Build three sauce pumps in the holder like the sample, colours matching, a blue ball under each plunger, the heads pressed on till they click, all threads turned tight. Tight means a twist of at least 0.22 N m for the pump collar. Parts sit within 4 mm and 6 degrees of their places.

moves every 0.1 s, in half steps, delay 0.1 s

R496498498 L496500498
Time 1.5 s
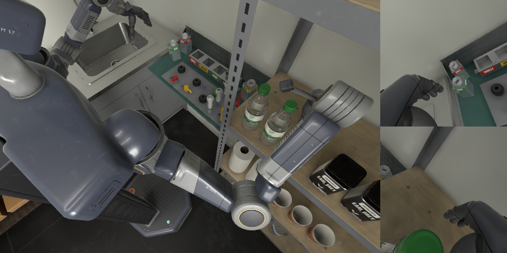C560 R575627328500600500558500582096t515488623i521606624m504606625r487607622l472604602e524629265 L430632453500600500442500418096t515512623i521394624m504394625r487393622l472396602e353628419

R496498500
R495498502 B501500498
R493498506500498500500 L498498499 B503501495
R493500510500496500500 B505501492
R492500514500496500500 B506501490
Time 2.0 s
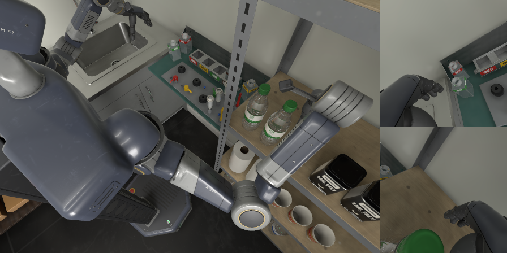C560 R574627327500600500558500582096t515488623i521606624m504606625r487607622l472604602e524629265 L431632453500600500442500419096t515512623i521394624m504394625r487393622l472396602e355628421

R489500515500496500500 B506501489
R486498516500494500500 B507501487
R484498517500494500500 B509501484
R482498520500492500500 B510502482
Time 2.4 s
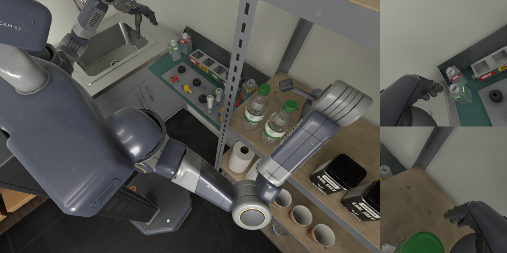C560 R574627328500600500557500582096t515488623i521606624m504606625r487607622l472604602e525629265 L438632455500600500439500421096t515512623i521394624m504394625r487393622l472396602e362628426

R482500525500492500500 B511502481
R481498527500492500500 B512502480
R481498527500492500500 B512502479
R481500527500492500500 B512502478
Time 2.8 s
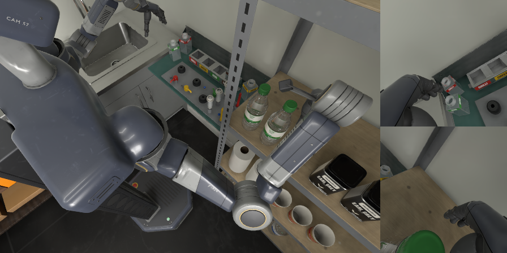C560 R574627328500600500557500582096t515488623i521606624m504606625r487607622l472604602e525629265 L449632458500600500434500425096t515512623i521394624m504394625r487393622l472396602e371628433

R480498526500490500500 B513502478
R477498527501490498500 B514502477
R478498530501490498500 B513502477
R480500530502492501500e507496510 B513502477
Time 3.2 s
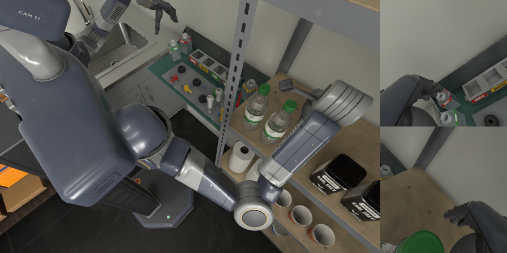C560 R574627328500600500557500582096t515488623i521606624m504606625r487607622l472604602e526630265 L462632459500600500429500430096t515512623i521394624m504394625r487393622l472396602e383628440

R479498528502492501500 B513502477
R480496526500490500500 B513502477
R480498526500490500500 B512502479
R480500524500492500500 B512502480
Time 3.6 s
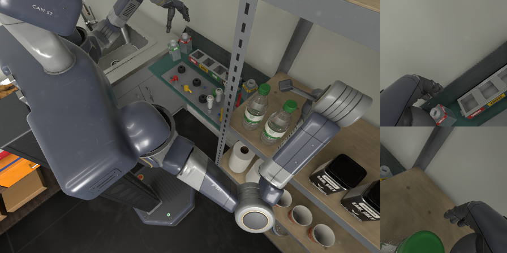C560 R574627328500600500557500582096t515488623i521606624m504606625r487607622l472604602e527630263 L476632460500600500424500435096t515512623i521394624m504394625r487393622l472396602e395628447

R481500522500494500500 B511501481
R484498521500494500500 B510501482
R485498519500494500500 B509502484
R486498516500494500500 B508502486
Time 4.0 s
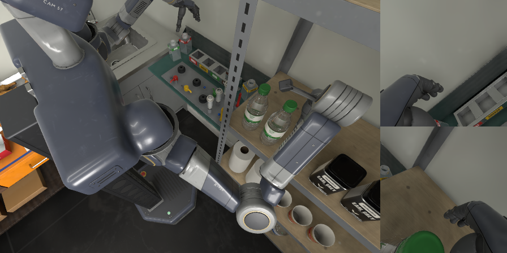C560 R575627328500600500558500582096t515488623i521606624m504606625r487607622l472604602e527630263 L487632460500600500421500439096t515512623i521394624m504394625r487393622l472396602e405628451

R486498516500494500500 B507501488
R488498512 B506501490
R492500507500498500500 B505501492
R493500506500498500500 B503500494
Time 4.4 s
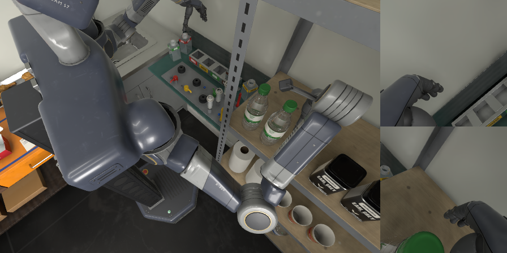C560 R574627328500600500558500582096t515488623i521606624m504606625r487607622l472604602e528630263 L493632460500600500418500442096t515512623i521394624m504394625r487393622l472396602e410628454

R494498504 B502500496
hold
hold
hold
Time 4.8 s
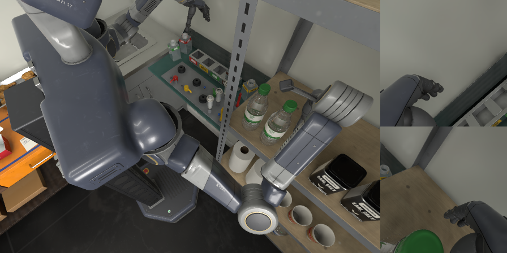C560 R574627327500600500558500581096t515488623i521606624m504606625r487607622l472604602e528630263 L495632460500600500418500443096t515512623i521394624m504394625r487393622l472396602e412628454

hold
hold
hold
hold
Li501500500r500513502l500503502
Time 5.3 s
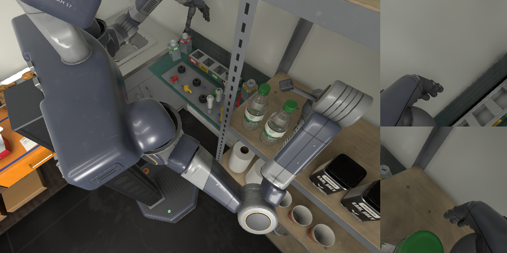C560 R575627328500600500558500581096t515488623i521606624m504606625r487607622l472604602e528630263 L495632460500600500418500443096t515512623i521394624m504394625r487393622l472396602e412628454

Li502500500m501500500r500546492l502524507
Lm502500500r502561468l506556494
Li502500500r503551450l507561465
Lr502522454l505538452
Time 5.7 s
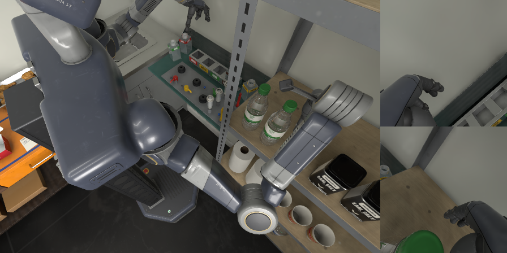C560 R574627328500600500558500581096t515488623i521606624m504606625r487607622l472604602e528630263 L495632460500600500418500443096t515512623i523395624m506394625r489455593l477451597e412628454

Lr501505474l501510466
Ll500500488
Lt500499501i500503501m500502500r500500497l501500495
L489504506t500490501i500513501m500510500
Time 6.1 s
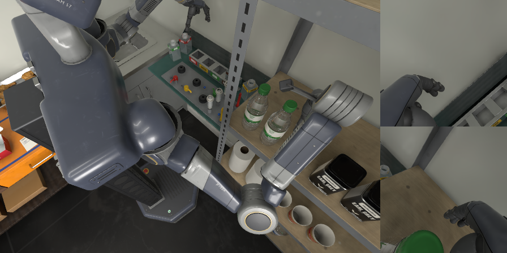C560 R574627328500600500558500581096t515488623i521606624m504606625r487607622l472604602e528630263 L495632460500600500418500443096t515512623i524395624m506394625r490460567l478461562e412628454

L480514515t500489501i500515501m500512500
L463526527t500485501i500512500m500512500l500500499
L448538542500502500500t500488500i500508499m500512500
L437548553t500494500i500504500m500505500
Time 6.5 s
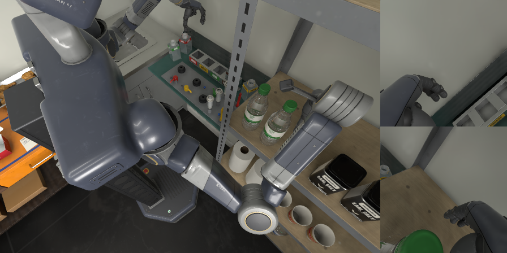C560 R575627328500600500558500581096t515488623i521606624m504606625r487607622l472604602e528630263 L488637466500600500418500443071t515496624i524411625m506409625r490460566l479461560e404634452

L433552555500502500500t500495500i500503500m500505500e437540469
L433554555t500494500i500503500r500500499e439536466
L433554555500502500500t500499500i500501500m500501500r500499500e447536463
L434558554500504500500t499500500m500502500e456536462
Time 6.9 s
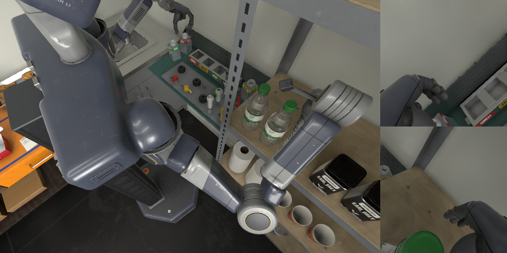C560 R574627328500600500558500581096t515488623i521606624m504606625r487607622l472604602e528630263 L474650478500600500417500444061t515490624i524415625m506413625r490460566l479461560e391642444

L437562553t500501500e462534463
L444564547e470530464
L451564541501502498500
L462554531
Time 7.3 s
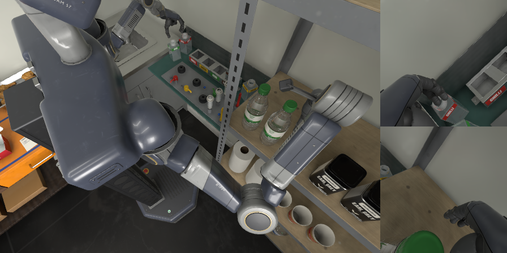C560 R574627328500600500558500581096t515488623i521606624m504606625r487607622l472604602e528630263 L461664489500600500416500446062t515491624i524415625m506415625r490459566l479461560e384649436

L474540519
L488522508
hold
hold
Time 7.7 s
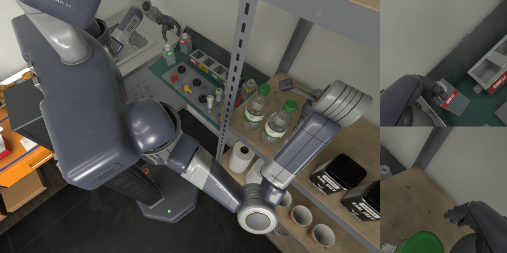C560 R574627328500600500558500581096t515488623i521606624m504606625r487607622l472604602e528630263 L458670492501600500416500446062t515491624i524415625m506415625r490459566l479461560e383652433

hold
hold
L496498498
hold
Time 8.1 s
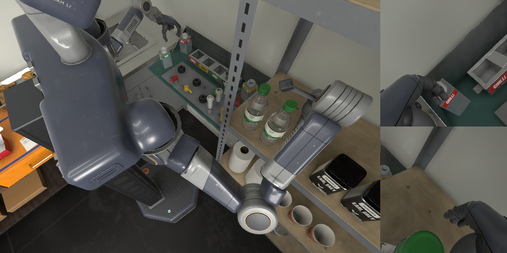C560 R574627328500600500558500581096t515488623i521606624m504606625r487607622l472604602e528630263 L458670492500600500416500446062t515491624i524415625m506415625r490459566l479461560e383652433

L496498498
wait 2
L488498483500502500500
L474498466500504500500
L458500448499508502500
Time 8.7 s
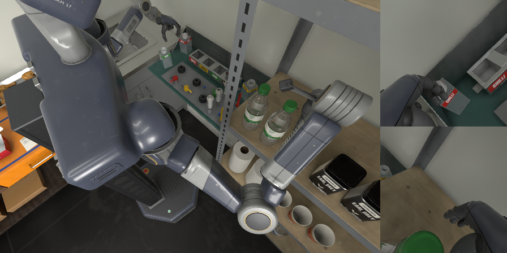C560 R574627328500600500558500581096t515488623i521606624m504606625r487607622l472604602e528630263 L456669490500600500415500447062t515491624i524415625m506415625r490459566l479461560e381653430

L449500438499512502500e469522451
L455500445500510500500e475518454
L468500459500506500500e484514467
L483500479e494506484
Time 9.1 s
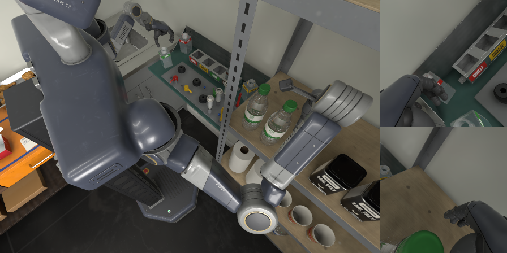C560 R574627327500600500558500581096t515488623i521606624m504606625r487607622l472604602e528630263 L447669478500600500412500453062t515491624i524415625m506415625r490459566l479461560e376658420

hold
hold
hold
hold
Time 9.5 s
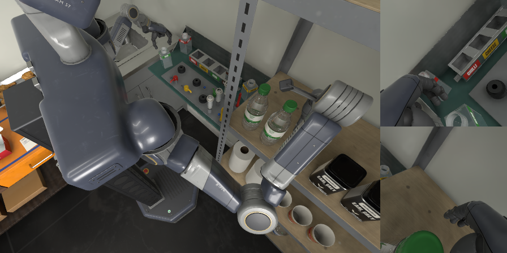C560 R575627328500600500558500581096t515488623i521606624m504606625r487607622l472604602e528630263 L446670477500600500411500454062t515491624i524415625m506415625r490459566l479461560e376658419

hold
L499508497t500495500i500505500m501505500
L498518499
L498526499500502500500t500495500i500505500m500505500
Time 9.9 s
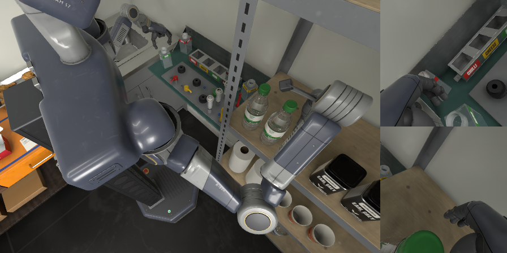C560 R574627328500600500558500581096t515488623i521606624m504606625r487607622l472604602e528630263 L446671477500600500411500454057t515489624i524417625m506417625r490459566l479461560e377659418

L498530499t500496500i500505500m500505500
L499526497t500496500i500505500m500505500
L498520499t500496500i500505500m500505500
Lt500496500i500505500m500505500
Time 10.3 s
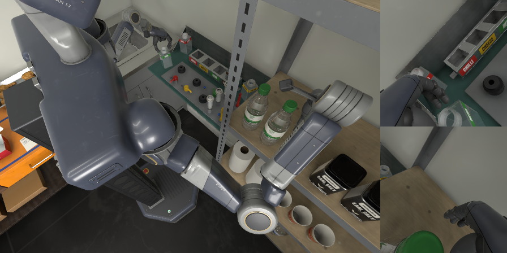C560 R574627328500600500558500581096t515488623i521606624m504606625r487607622l472604602e528630263 L446677477500600500411500454046t515484624i524423625m506423625r490459566l479461560e378661415

Lt500496500i500505500m500505500
Lt500496500i500505500m500505500
Lt500496500i500505500m500505500
Lt500496500i500505500m500505500
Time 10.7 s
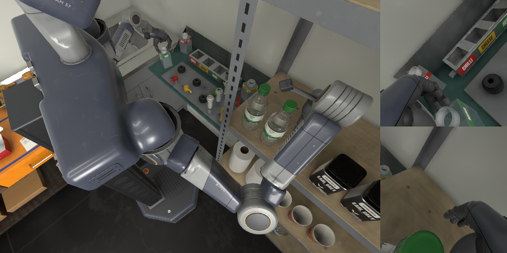C560 R574627328500600500558500581096t515488623i521606624m504606625r487607622l472604602e528630263 L446678477500600500411500454035t515480624i524429625m506429625r490459566l479461560e378661415

Lt499496500i500505500m500505500
Lt499500500i500501500m500501500
Lt500491498i499503499m500504498r500500499l500500499
Lt502483496i499507498m500507497r500500497l501500497
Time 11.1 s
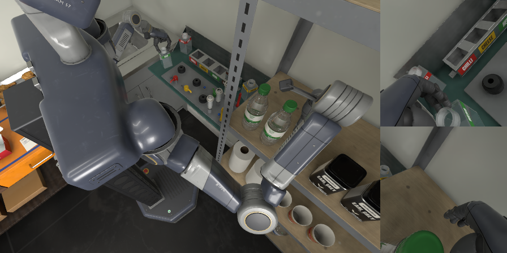C560 R574627328500600500558500581096t515488623i521606624m504606625r487607622l472604602e528630263 L446678477500600500411500454032t515479625i524432626m506432626r490459566l479461560e378661415

Lt502477494i499510497m499510496
L498498499t502479494r500500497
L499484497t502479494i499511497m499511496r500500497l501499497
L506466496501498498500t501482496i499509498m500510497
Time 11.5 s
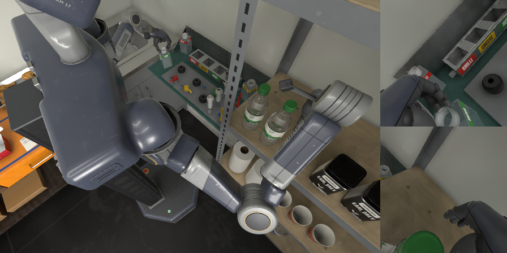C560 R574627328500600500558500581096t515488623i521606624m504606625r487607622l472604602e528630263 L446677477500600500411499454028t515476624i524433625m506432625r490459563l479461557e378661415

L530452487501496498500t501486497i499508498m500509497r500500497
L558448478499494497500r500500497l500500498
L579458470498492495500t502483496i498509498l500500498e525484546
L593472465498490495500t502480495m500510497r500499497l500500498e534488542
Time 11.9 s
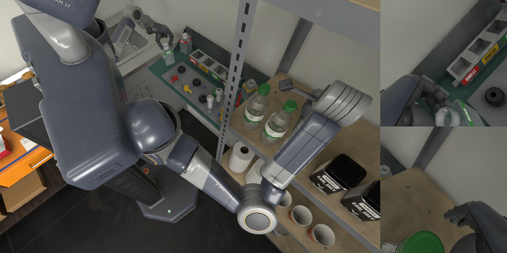C560 R574627328500600500558500581096t515488623i521606624m504606625r487607622l472604602e528630263 L455667474501600499413501451029t515477624i524433625m506433625r490460560l479460554e381658423

L598482463498488495500t502478494i498510497m500511496l500499498e546492538
L598486463499488493500i499511497e552492536
L595486464501490494500r500499499
L595486464501490494500l500499499
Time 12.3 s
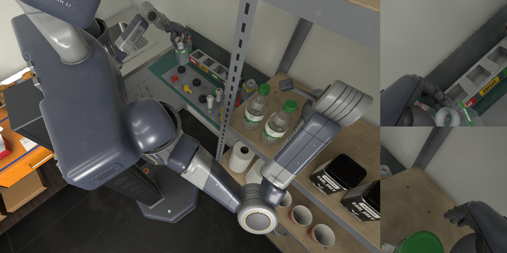C560 R575627328500600500558500581096t515488623i521606624m504606625r487607622l472604602e528630263 L477664466505600498417504444028t515477624i524434625m507433625r490459557l479459551e392656432

L596486462499488493500
L596486462499488493500i498510497r499499499
L597486465499488493500
L595488464501488494500e579474525
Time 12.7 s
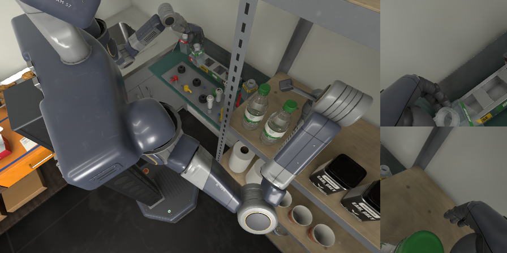C560 R574627328500600500558500581096t515488623i521606624m504606625r487607622l472604602e528630263 L499661458510600498422507437028t515477624i524434625m507433625r490458556l478459551e408652438

L591494464501490494500e576476517
L583504467500492496500e570482505
L558514478e549492498
L532520488501498498500e522502495
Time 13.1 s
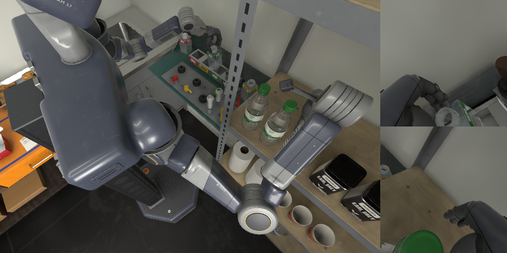C560 R575627328500600500558500581096t515488623i521606624m504606625r487607622l472604602e528630263 L519661450513599499427509432028t515477624i524433625m507433625r490457556l478458551e423648440

L511514494
hold
hold
hold
